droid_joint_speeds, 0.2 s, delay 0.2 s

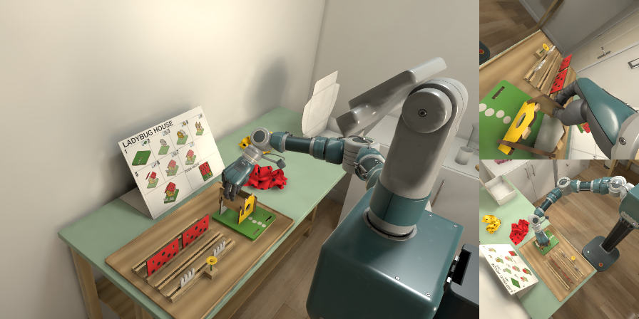R joints 61 58 -70 70 118 -66 -95, 578 -296 125, 21 5 -98, 0 100 5, 0, tips 15 40 124, 25 53 126, 8 55 125, -10 43 56, -22 42 51. Torso joints 791. Base. Camera -3 489 903, 49 -68 -54, -78 -62 7

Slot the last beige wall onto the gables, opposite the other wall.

[-0.06, 0.02, 0.01, 0.02, 0.01, 0.07, -0.03, 1.00, 0.000, 0.000, 0.000, 0.000, 0.000, 0.000, 0.000, 0.000, 0.000, 0.000, 0.000, 0.000, 0.000, 0.000, 0.000, 0.000, 0.000, 0.000, 0.00]
